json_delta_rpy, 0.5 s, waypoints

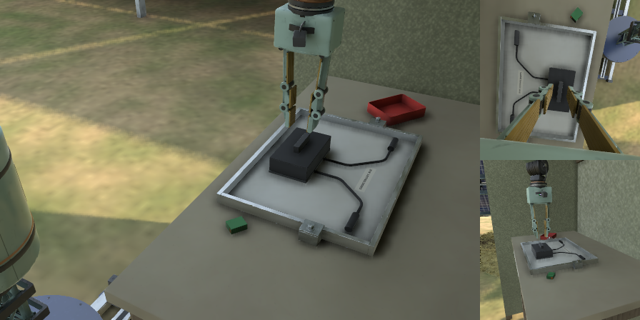R 462 -646 129, -3 1 -100, 1 100 1, 40. Base. Camera -409 -972 635, 73 40 -56, 48 -88 -1

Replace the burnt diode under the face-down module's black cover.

{"arm": {"position": {"x": 23.2, "y": 0.6, "z": -34.1}, "rotation": {"roll": -0.2, "pitch": -1.5, "yaw": 0.0}}}
